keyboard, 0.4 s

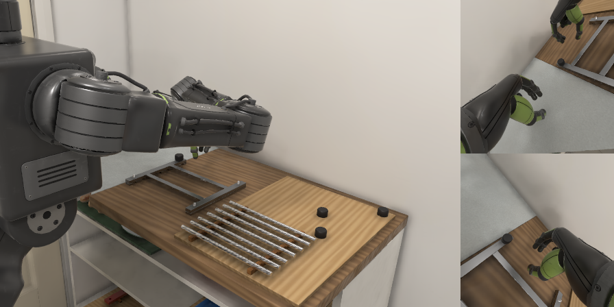R -69 456 1162, 1 100 0, 38 -1 93, 36, tips 15 21 125, 24 72 125, 7 73 125, -10 40 63, -22 40 57. L -300 422 1248, 0 100 -2, -89 0 -46, 28, tips 15 -25 125, 23 -68 126, 6 -69 126, -10 -40 66, -21 -39 59. Base. Camera 524, 1 37 93, 100 -4 0

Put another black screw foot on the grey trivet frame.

R> d70 f1 s54 e4 x1 ring 0 0 3
